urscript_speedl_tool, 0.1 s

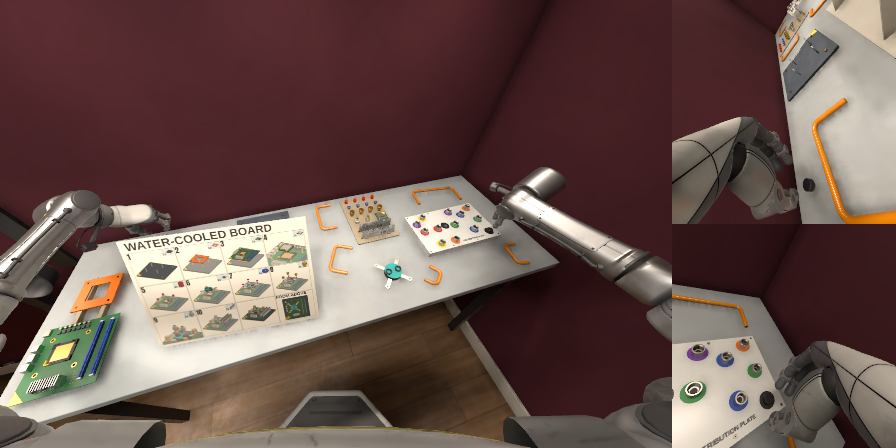R 558 560 532, -4 100 -5, 63 7 77, 29, tips 15 28 134, 26 73 136, 7 73 135, -11 44 71. L -619 581 511, -21 92 34, -82 2 -57, 32, tips 15 -27 134, 26 -75 135, 7 -75 135, -11 -44 71. Base. Camera 1457, 0 73 68, 100 0 0

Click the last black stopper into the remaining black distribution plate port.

speedl(in_tool([0.000, 0.000, 0.000, 0.00, 0.00, 0.00]), a=5) # right
rq_move(183) # right
set_thumb([0.000, 0.000, 0.000]) # right
set_index([0.000, 0.000, 0.000]) # right
set_middle([0.000, 0.000, 0.000]) # right
set_ring([0.000, 0.000, 0.000]) # right
speedl(in_tool([0.024, -0.001, 0.069, -0.05, -0.05, 0.04]), a=5) # left
rq_move(176) # left
set_thumb([0.000, 0.000, 0.000]) # left
set_index([0.000, 0.000, 0.000]) # left
set_middle([0.000, 0.000, 0.000]) # left
set_ring([0.000, 0.000, 0.000]) # left
set_base([0.000, 0.000, 0.00])
